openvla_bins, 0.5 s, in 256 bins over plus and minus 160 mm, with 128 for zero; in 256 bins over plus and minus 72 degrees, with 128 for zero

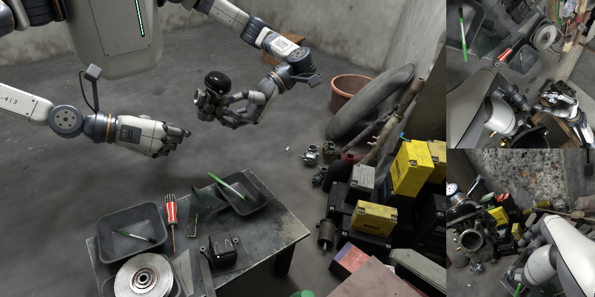R -103 -44 655, 53 -6 84, 81 32 -49, 23, tips 15 20 124, 15 74 126, 7 44 74, -9 40 66, -22 39 60. L 4 -90 674, -95 8 -29, 6 -90 -44, 6, tips 10 -34 122, 21 -43 122, 4 -68 127, -14 -76 121, -27 -64 109. Camera 916, -2 -77 -64

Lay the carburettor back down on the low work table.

135 152 142 103 123 142 62 128 128 128 128 128 128 128 128 128 128 128 128 128 128 128 173 152 122 128 115 110 0 129 128 128 128 128 128 128 129 127 127 128 128 128 129 128
